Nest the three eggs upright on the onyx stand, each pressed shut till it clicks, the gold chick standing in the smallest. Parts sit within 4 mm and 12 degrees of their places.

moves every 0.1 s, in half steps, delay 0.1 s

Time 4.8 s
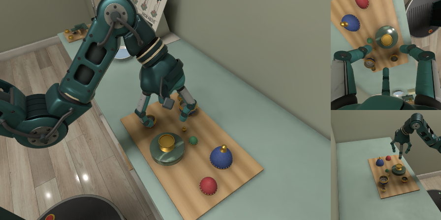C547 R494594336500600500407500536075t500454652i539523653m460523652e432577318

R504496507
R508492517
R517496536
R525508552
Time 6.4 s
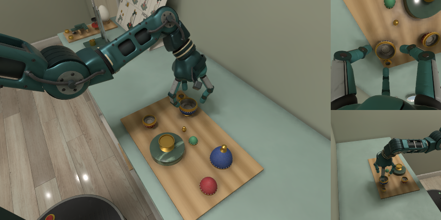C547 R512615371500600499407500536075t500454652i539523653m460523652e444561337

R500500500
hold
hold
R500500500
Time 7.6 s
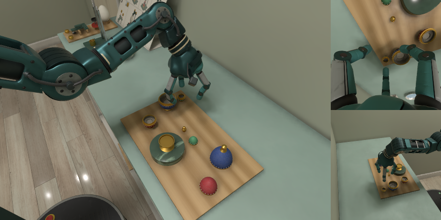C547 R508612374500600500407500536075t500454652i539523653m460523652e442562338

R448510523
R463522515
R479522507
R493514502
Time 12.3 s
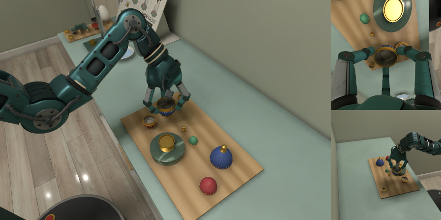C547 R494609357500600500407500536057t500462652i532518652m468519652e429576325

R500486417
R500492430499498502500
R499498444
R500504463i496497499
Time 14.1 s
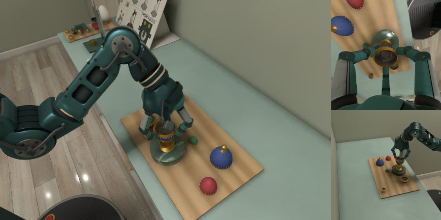C547 R494607334500600500406500535057t500463652i531518652m468518652e426581314

R499520502i497496499
R499522502i497496499
R500516500i497496499
R500510500i498497499m502498499
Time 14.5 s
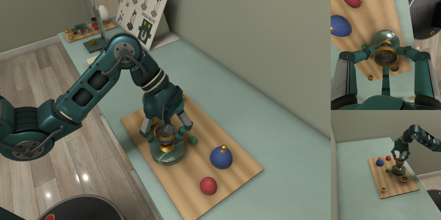C547 R494611334499600500406499535056t500463652i531518652m468518652e424581314

Rt500501500i499499500m501499500
Rt500499500i501500500m499500500
Rt500498500i501501500m499501500
Rt500498500i502501500m498501500
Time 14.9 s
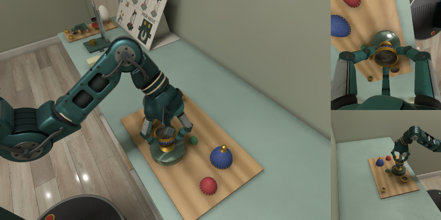C547 R494612334500600500406500535058t500462652i532519652m467519652e424582313

Rt500497500i502501500m497501500
Rt500495500i505503500m495503500
Rt500495500
hold
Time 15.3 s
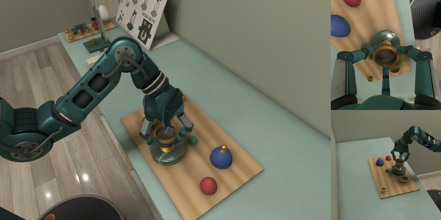C547 R494612334500600500406500535066t500458652i535520652m464521652e424582313

Ri502501500
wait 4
R500486500
R499472502
R492454512
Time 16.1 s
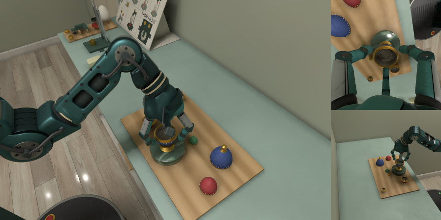C547 R494611334499600500406500535071t500456652i538522652m462522652e424581314

R482448528t500503500i498499500m502499500
R466472557t500505500i496498500m504498500
R453508581
R450540586t500505500i496498500m504498500
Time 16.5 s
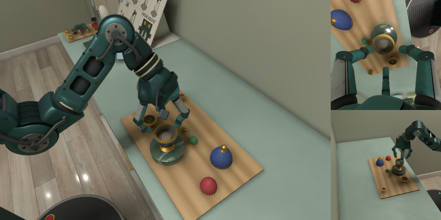C547 R490603340500600500406500535068t500458652i537521652m463521652e426580317

R455556575t500501500i499500500m500500501
R466560557t500504499i495497499m505497499
R477556539t500501500i498499500m501499500
R485544523t500502500i497499500m503498500
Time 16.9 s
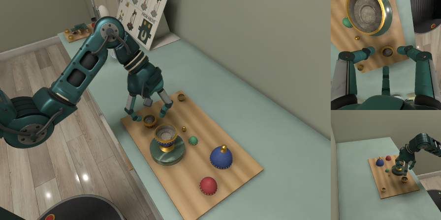C547 R481613356500600499406500535060t500462652i533519652m466520652e420581321

R492532512t500504499i495497499m505497499
R497516505t500500501i500500501m500500501
Rt500499500
Ri503502501m498501501
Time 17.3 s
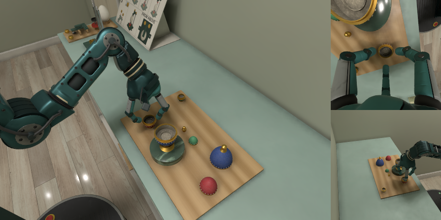C547 R479620359500600500406500535051t500465652i529517652m470517652e418582321

Rt500499500
hold
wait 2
R500510500
R502522499
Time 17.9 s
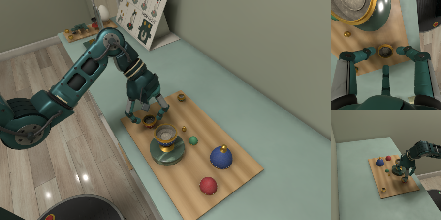C547 R479620359500600500406500535057t500463652i532519653m468518653e418582321

R502530499
R502530499t500503500i497498500m503498500
R500524500t500505500i495497500m505497500
R500514500
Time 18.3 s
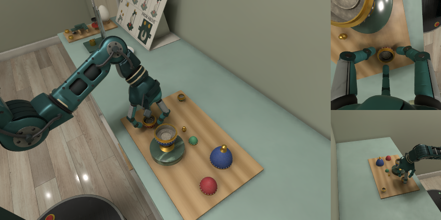C547 R480626359499600500406499535054t500465652i531518653m470518653e417582320

R500506500t500505500i495497500m504497500
Rt500502500i497498499m503498499
R500500500t500505499i494496498m507496498
Ri494497498
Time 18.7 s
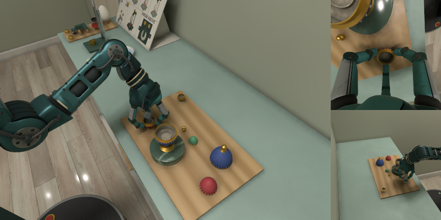C547 R480627359499600500406500535044t500469652i526515652m474515653e417582320

hold
Rt500504499
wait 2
R500494500
R500484500
R502466499
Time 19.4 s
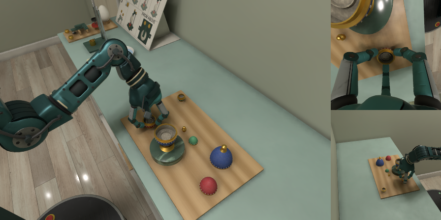C547 R480626359500600500406500535042t500470652i525515652m475514652e417582320

R503450495
R511432482
R519420468
R530416450
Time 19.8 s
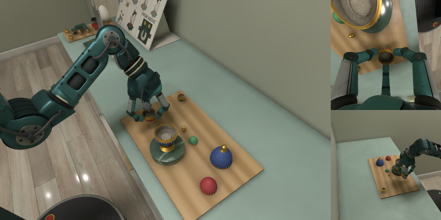C547 R481615357500600500406500535042t500470652i525515652m475514652e419581321

R535422439
R539436432
R541452432
R538472438
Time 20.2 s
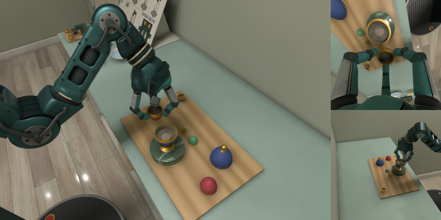C547 R488600344500600500406500535042t500470652i525515652m475514652e425579320

R531490448
R519506468
R509514484
R501512496
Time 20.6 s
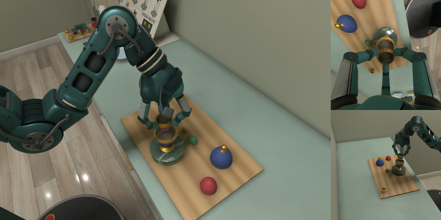C547 R494599335499600500406499535042t500470652i525515652m475514652e429579317

hold
hold
hold
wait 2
R500500500
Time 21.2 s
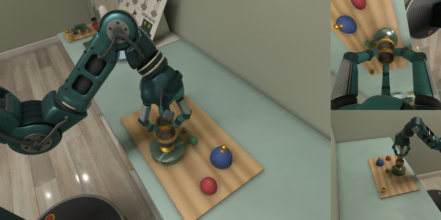C547 R494600335500600500406500535042t500470652i525515652m475514652e429579316

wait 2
R502512499
R502524499
R500536500
R500536500
R500528500
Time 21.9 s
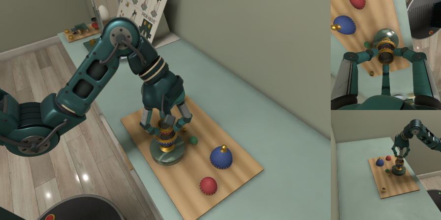C547 R494604335499600500406500535042t500470652i525515652m475514652e427580315

R500514500t500503499i497497499m504497499
Rt500501500i499499500m501499500
Rt500499500i501500500m499500500
R500500500t500498500i501501500m499501500
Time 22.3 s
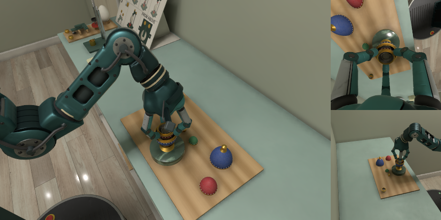C547 R494608335499600500406500535042t500470652i526515652m475515653e426581314

Rt500498500i502501500m498501500
Rt500497500i502501500m498501500
Rt500497500i503502500m496502500
Rt500497500i503502500
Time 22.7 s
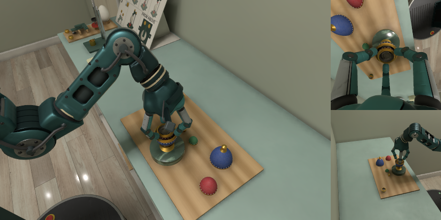C547 R494608335500600500406500535047t500468652i527516652m473516653e426581314

hold
hold
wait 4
R500488500
R501474504t500503500i498499500m503498500
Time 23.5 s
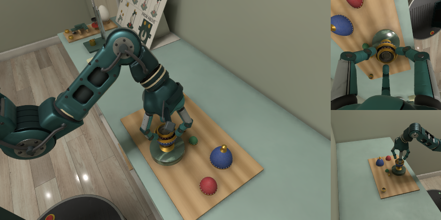C547 R494608335500600500406500535053t500465652i530518652m470517653e426581314

R508464525501498498500t500505500i496497500m505497500
R513466551500496500500t500505500
R520482580500494500500t500505500i496497500m504498500
R525500600500494500500t500503499i496498499m504497499
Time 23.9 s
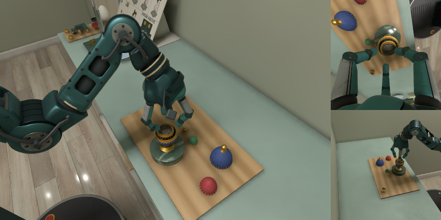C547 R495602339500600500406500534045t500469652i527516652m474515653e429578318

R526516609500492500500t500502500i498499500m501499500
R526524609500492500500
R526534604500492500500
R525540600501492498500
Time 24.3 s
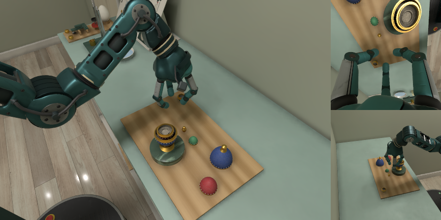C547 R501604360499600499404500529039t500472652i525514652m476514652e435571329

R524546596502492499500
R522552587502494499500
R519552569502496499500
R513550551502496499500
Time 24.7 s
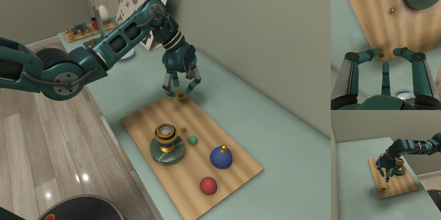C547 R506613380499600499403499524039t500472652i525514652m476514653e440562340

R509542529
R505532514
R501516504
hold
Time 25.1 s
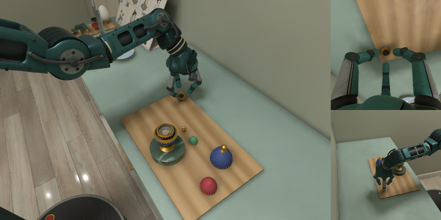C547 R507622387499600500403500522039t500472652i525514652m476514653e444555346

hold
hold
hold
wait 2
R500510500
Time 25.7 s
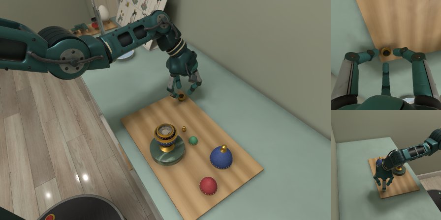C547 R507622387500600500403500522039t500472652i525514652m476514653e443555346

R498522501
R498530501
R498532501t500503500i498499500m503498500
R500526500t500505500i496498500m505497500
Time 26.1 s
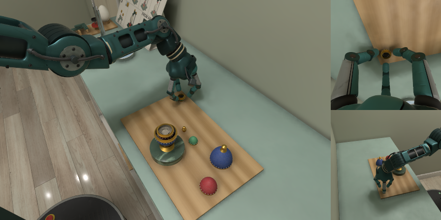C547 R507627387500600500403500522039t500472652i525514652m476514653e444554346

R500514500t500505500i496498500
R500504500t500505500i496498500m504497500
Ri496498500
Rt500503499i496497498m505497498
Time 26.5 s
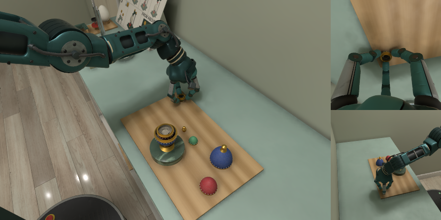C547 R507630388500600500403500523028t500478652i520512652m481511653e445552347

Rt500504498i494497497m506496497
Rt500505498m507496497
Rm506497498
Ri495497499
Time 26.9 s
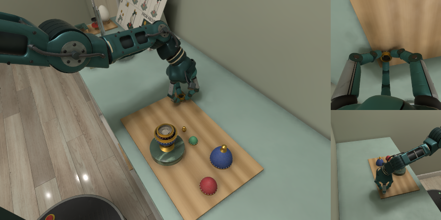C547 R507630388500600500403500522025t500480652i519511652m483510652e445552347

hold
hold
R501494498
R500488494
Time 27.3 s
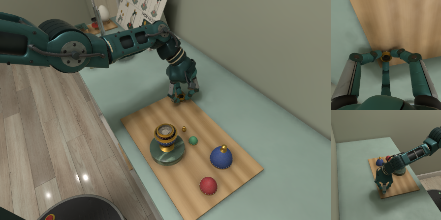C547 R507630388500600500403500522025t500480652i519511652m483510652e445552347

R496476482
R494464469500502500500
R488454451500504500500
R484446436500504500500
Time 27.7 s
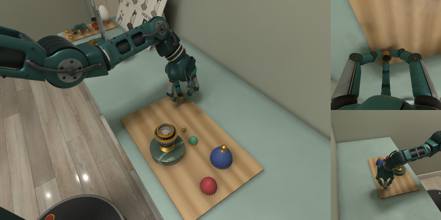C547 R506624383500600500403500523025t500480652i519511653m483510652e442559343

R482442422500506500500
R481442416498506501500
R480444414498506501500
R480446414499506502500
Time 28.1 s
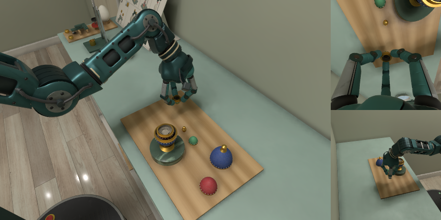C547 R502613368500600500404500527025t500480652i519511653m483510652e436569333

R478450411500508500500
R479452409500508500500
R480458414498506501500
R483464419498506501500
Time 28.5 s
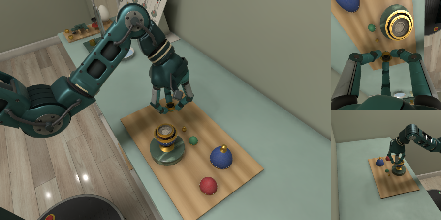C547 R497602350501600501405500532025t500480652i519511653m483510652e432575324

R486476430
R488488445500504500500
R492500462
R496508478
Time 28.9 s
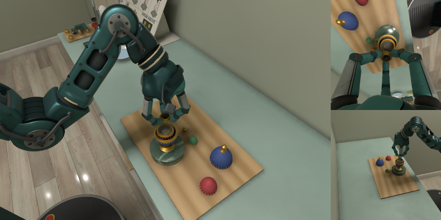C547 R494598336500600501406500535025t500480652i519511653m483510652e430578317

R498508491498502501500
hold
Ri495496497
hold
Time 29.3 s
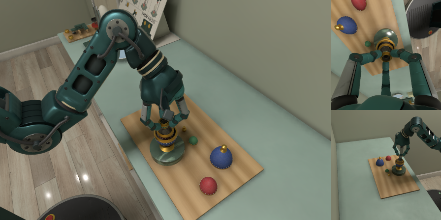C547 R494599334500600500407500535025t500480652i519511653m483510652e429579316

hold
hold
hold
R502508501
R503518503
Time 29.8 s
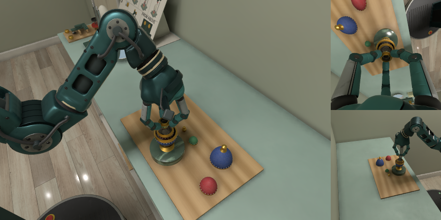C547 R494599334500600500407500535024t500480652i519511652m483510652e429579316

R502526501
R500526500
R500520500
R500512500t500503499i497497498m504497498
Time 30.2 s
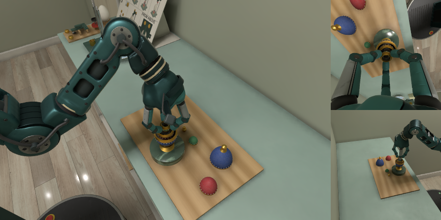C547 R494604335500600499407500535024t500480652i519511652m483510652e427580315

Rt500501500i499499500m501499500
Rt500499500i501500500m499500500
Rt500499500i501501500m499501500
Rt500498500i502501500m498501500
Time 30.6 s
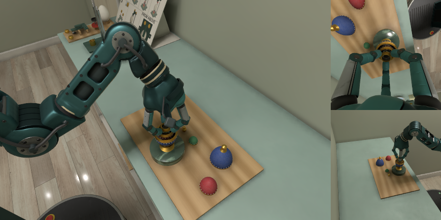C547 R494605335500600500407500536026t500479652i519511652m482510653e427580315

Rt500497500i502501500m498501500
Rt500496500i503502500m496502500
Ri501501500m497502500
hold
